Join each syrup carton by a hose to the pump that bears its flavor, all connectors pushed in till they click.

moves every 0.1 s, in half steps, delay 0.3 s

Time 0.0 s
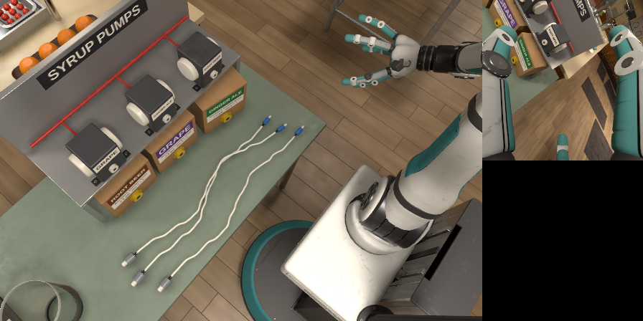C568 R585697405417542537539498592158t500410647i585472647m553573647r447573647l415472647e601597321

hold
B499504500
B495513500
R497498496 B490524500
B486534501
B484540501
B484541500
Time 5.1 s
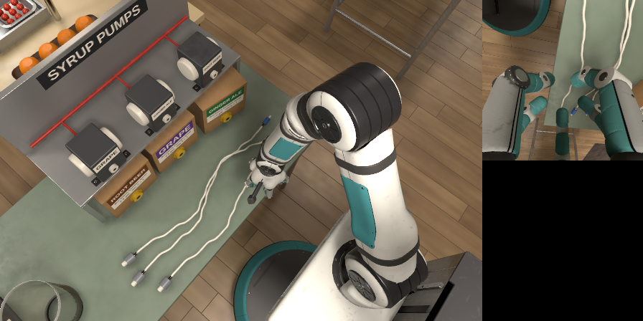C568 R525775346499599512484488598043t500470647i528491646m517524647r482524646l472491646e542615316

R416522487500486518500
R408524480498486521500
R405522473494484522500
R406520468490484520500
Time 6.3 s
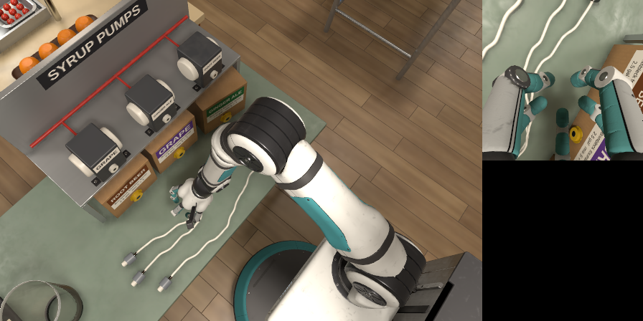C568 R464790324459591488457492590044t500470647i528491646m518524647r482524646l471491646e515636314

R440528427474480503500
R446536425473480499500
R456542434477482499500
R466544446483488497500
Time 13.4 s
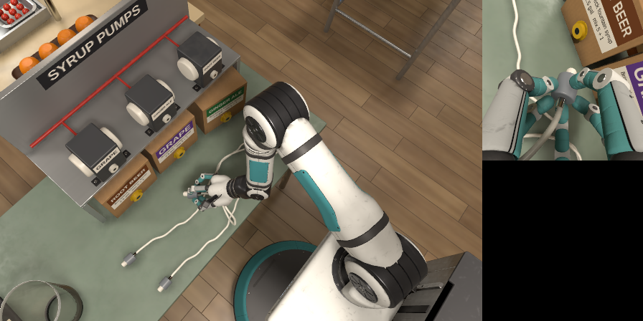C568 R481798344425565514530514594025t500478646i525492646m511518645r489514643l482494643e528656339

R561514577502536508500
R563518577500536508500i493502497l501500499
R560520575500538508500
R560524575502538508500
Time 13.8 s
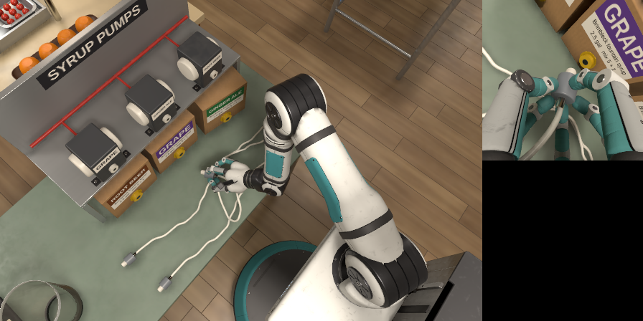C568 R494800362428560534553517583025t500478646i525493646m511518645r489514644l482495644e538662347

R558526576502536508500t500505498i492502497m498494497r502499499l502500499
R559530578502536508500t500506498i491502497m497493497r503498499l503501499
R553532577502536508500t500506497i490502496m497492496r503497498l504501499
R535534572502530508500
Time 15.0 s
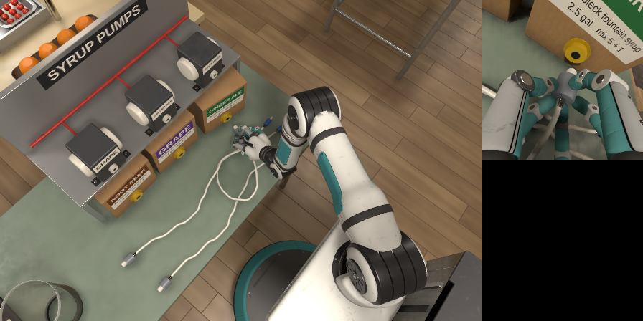C568 R515818405449551569586526544024t500478646i524493646m511518645r489513643l483495643e549685354

Rr501501500
hold
hold
hold
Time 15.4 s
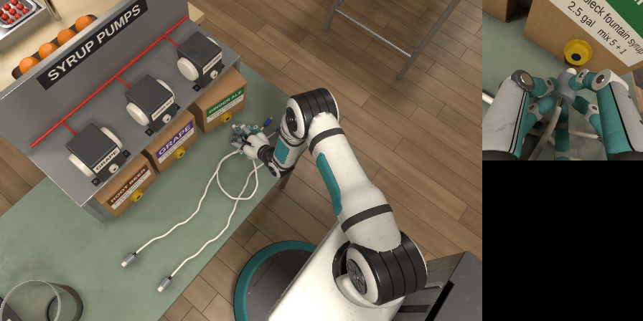C568 R514819405449551569586526544025t500478646i524493645m511519645r489514643l483495643e549685354

R500498498
Rm499494497l500500501
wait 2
R499500504
R494502511
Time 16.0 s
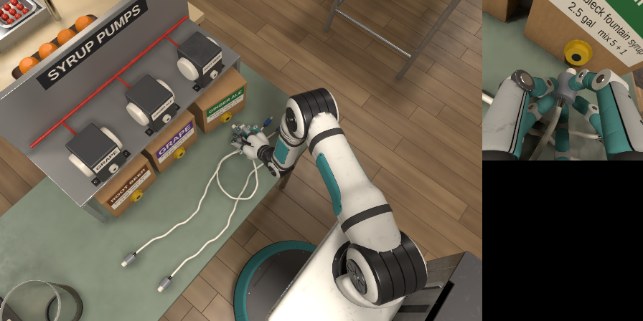C568 R514819405449552569586526544025t500478646i524493645m511519645r489514643l482494644e549685354

R491502516498498498500
R491502518
R491500518498498498500
R491502514
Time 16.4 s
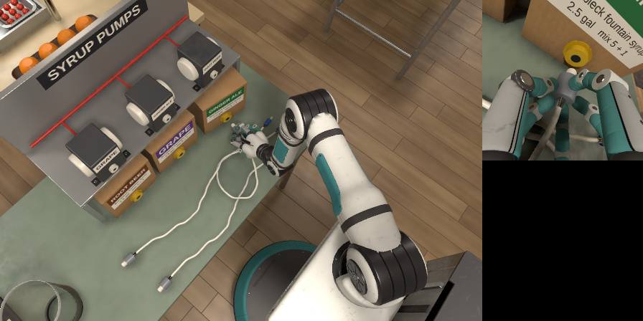C568 R512819408449552568586526544025t500478646i524493645m511519645r489514643l482494644e549686354

R489498515i495501498r500500501l500501499
R489498515
R489498515
R490498512
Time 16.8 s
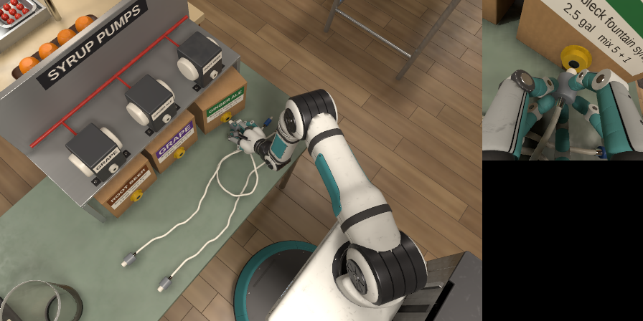C568 R510820412449553567586526545025t500478646i524493645m511519645r489514644l482495644e548686353

R492498510
R495498507
R497498505m499493497r501500499l501499500
Rt500505498i494502498m499492497r502499499l502499500
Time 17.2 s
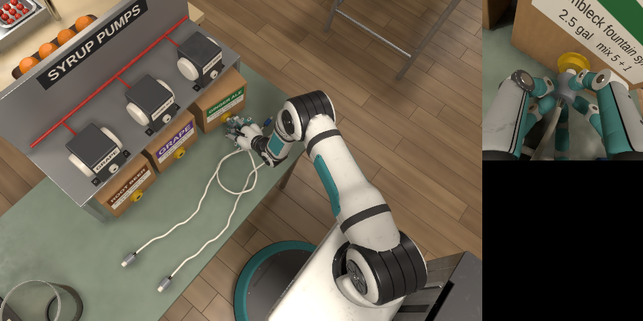C568 R508820414449553567586526545025t500478646i524493645m511519645r489514644l482495643e547687353

Rm498491496r502498498l503500499
Rt500506497i493502497r503497498
hold
hold
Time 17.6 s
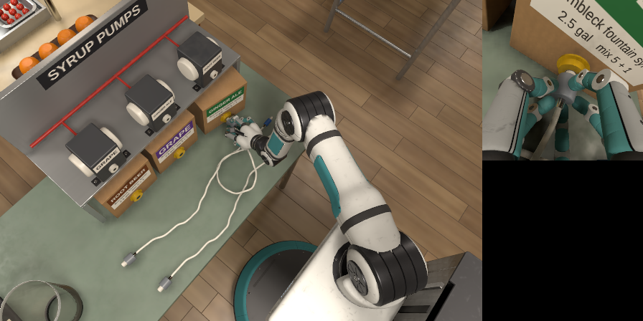C568 R508820415449553567586526545024t500478646i524493645m511518645r489514644l483495643e547687353

R496498503
R493498507
R492496512
R491496514
R487496517
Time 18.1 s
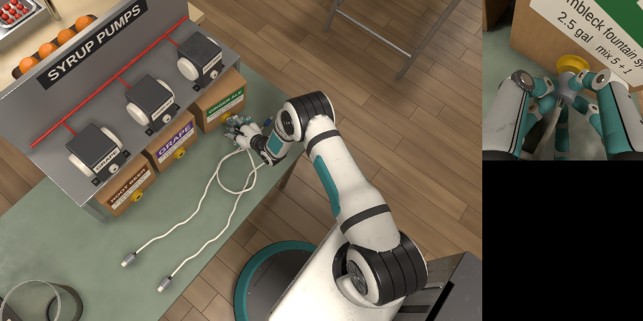C568 R507820415449553567586526545024t500478646i524493645m511518645r489514643l483495643e547687353

R488496519
R486496521i492502498m498492497l504500499
R486496519
R487496517
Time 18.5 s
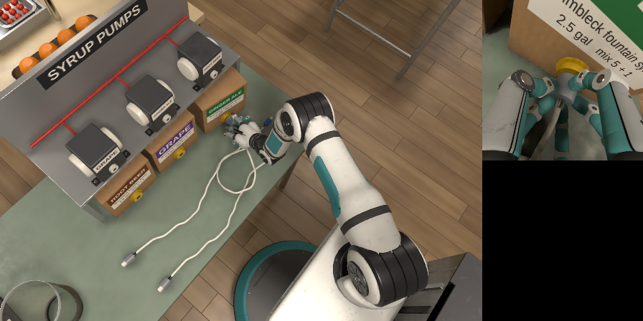C568 R507820416449554567586526544024t500479645i523493645m510518645r488514643l482495643e546687353

hold
hold
R494498509t500504499i494501498m498494498r503498499l503500500
R500500502t500501500i498500500m500498500r501499500l501500500
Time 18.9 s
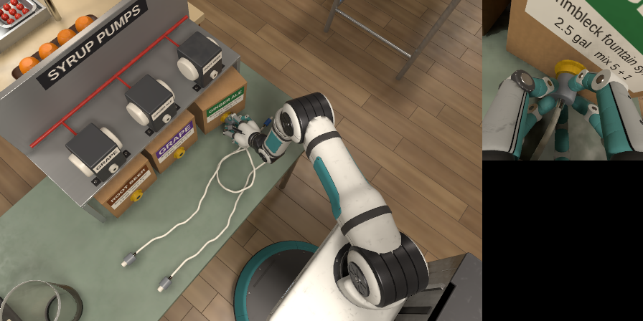C568 R506820417449554567586526544025t500479645i523493645m510519645r488514643l482496643e546687353

R504500497t500499500i501500500m501500500r500501500l499500500
R505500495r499501500
R507500493t500499499i501500499m500501499l498500500
R508500490i501499499m501501499r498502500l498499500
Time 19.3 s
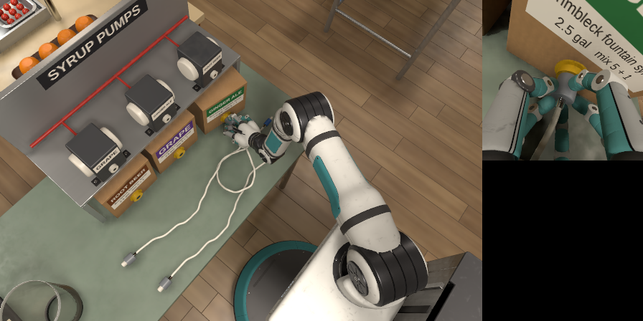C568 R506820417449553567586526545026t500478646i524493646m511519646r488514643l482496643e546687353

R508498490t500497499i503499499m502503499r497503500l496499500
R507498493t500497500i503499500m502503500l497499500
Rt500497500r498503500
R502498498t500497501i502499501m503502501r498504502l496498502
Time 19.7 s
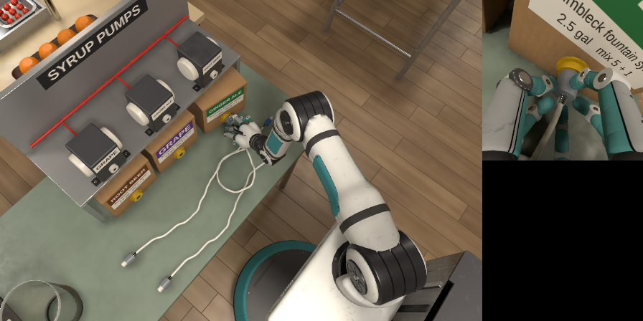C568 R507820415449553567586526545029t500476645i526492645m512521645r487516643l480495643e547687353

Rt500497501i501499501m504502501r498505502l495497502
Rt500497501i500499501m504501501r498505502l495497503
R502496498r498504502l496498502
R508488490
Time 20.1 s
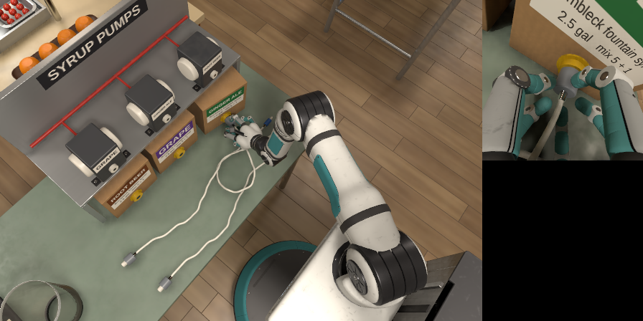C568 R508820415449553567586526545038t500472646i529491646m515523645r484520645l476493644e547687353

R514476481
R516458468500498500500
R514444458500494498500
R503432446499488496500
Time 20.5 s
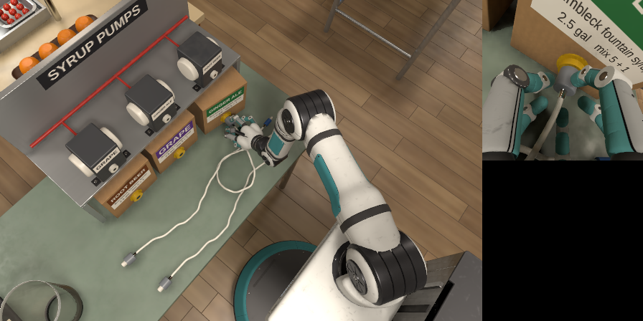C568 R509818413449553567586526545043t500470646i528491646m517524646r482523646l472491646e548684353

R487426437501480496500
R467434431501472494500
R453446428498466492500
R446462427498464492500
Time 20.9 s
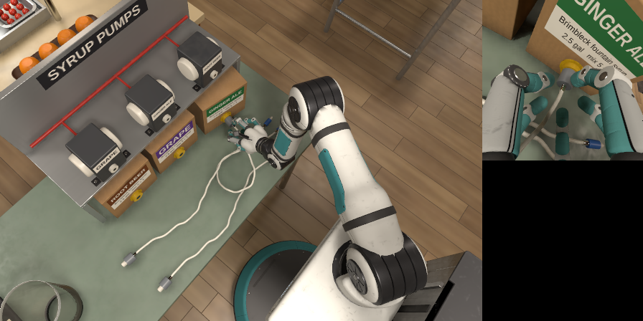C568 R510804402444555563582524552043t500470646i528491646m517524646r482524647l472491646e548669352

R444476428500464492500
R442486428500462492500
R442490428498462492500
R444494428498462492500
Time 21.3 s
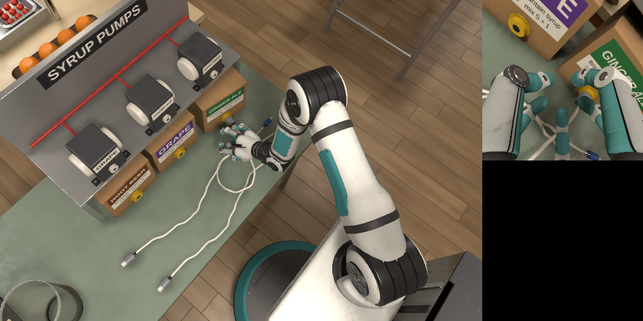C568 R498796386434559547568519571043t500470646i528491646m517524646r482524647l472491646e543658348

R444498428498464492500
R445500430498464492500
R445500430498462492500
R445500430498462492500
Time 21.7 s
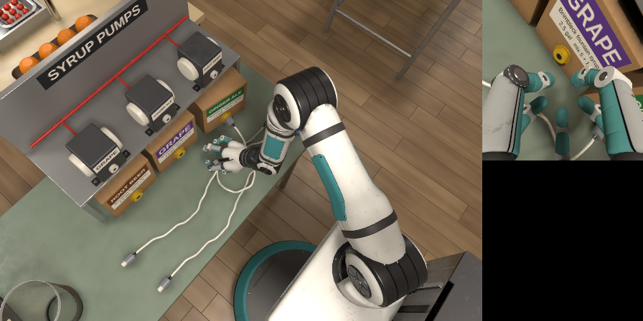C568 R485795370428564528548516586043t500470646i528491646m517524646r482524647l472491646e536654343

R444500428498464492500
R444500428500464492500
R445502430500464492500
R445502430498464490500
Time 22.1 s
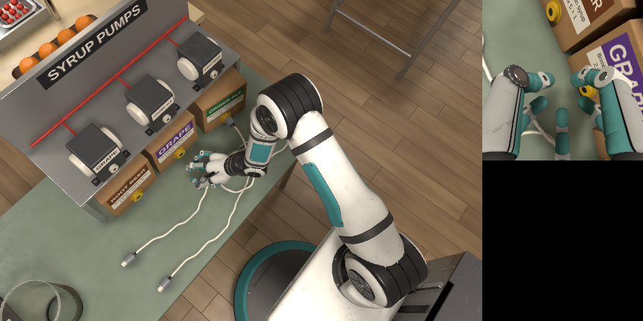C568 R471796352428569505520514597043t500470646i528491646m517524646r482524647l472491646e528652337

R445502430498464490500
R445502430498464492500
R444502428498464492500
R444502428498464492500
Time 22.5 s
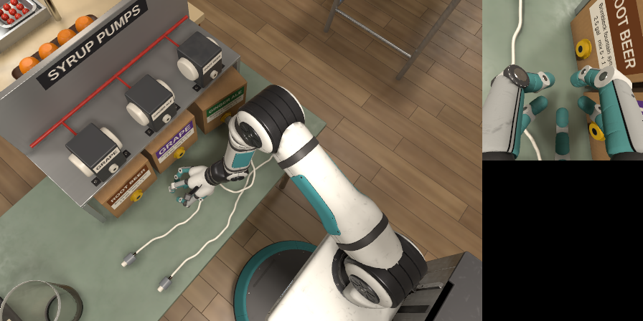C568 R460797339433573488498514599043t500470646i528491646m517524646r482524647l472491646e519651329

R443504430498464492500
R443508430498464492500
R442512428498464492500
R448524435498470492500
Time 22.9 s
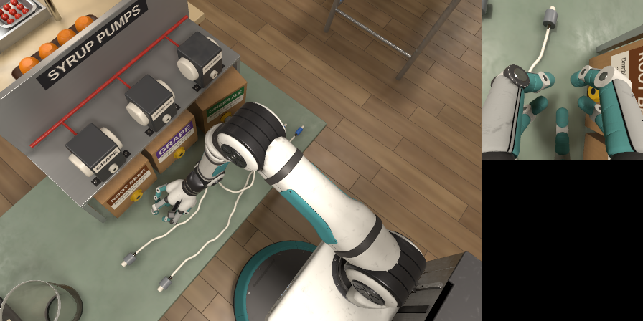C568 R448798323443577471473516595043t500470646i528491646m517524646r482524647l472491646e510653321

R456532446499478494500
R469538459500486498500
R478536472
R486528482500498500500
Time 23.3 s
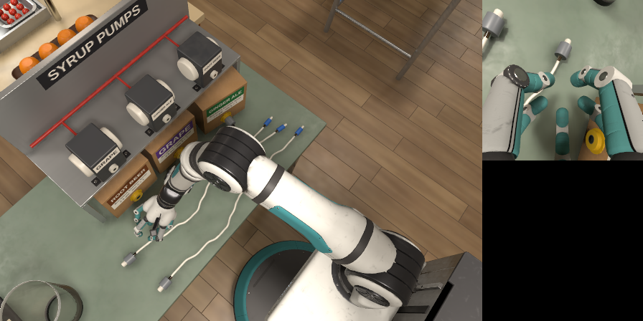C568 R436803308456580459453519586043t500470646i528491646m517524646r482524647l472491646e502661313

R494520491
R497510496
hold
hold
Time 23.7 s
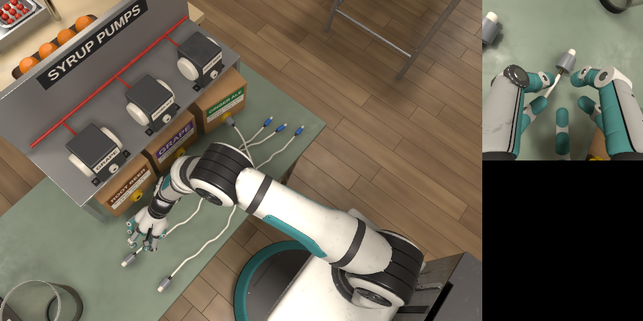C568 R432810304458580458451519585043t500470646i528491646m517524646r482524647l472491646e499668310

hold
hold
hold
R504496501
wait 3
